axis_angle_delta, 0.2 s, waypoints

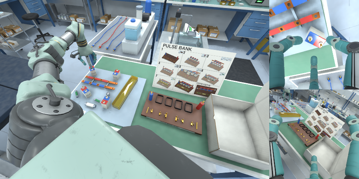R 279 -275 332, 52 84 -12, 84 -53 -11, 142, tips 0 -82 147, 71 41 147, -71 41 147. L 394 710 109, 0 0 -100, -54 84 0, 60, tips 0 39 147, 32 -19 147, -32 -19 147. Base. Head 39 51. Camera 83 49 631, 49 39 -78, 62 -78 0

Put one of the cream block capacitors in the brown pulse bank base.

right position: 0.0 0.0 0.0; rotation: 0.68 -0.73 0.02 0.1
left position: -0.2 0.0 -2.2; gripper: 6.1; thumb: 0.0 0.0 0.0; index: 0.1 0.0 0.0; middle: -0.1 0.0 0.0
base: 0.0 0.0 0.0
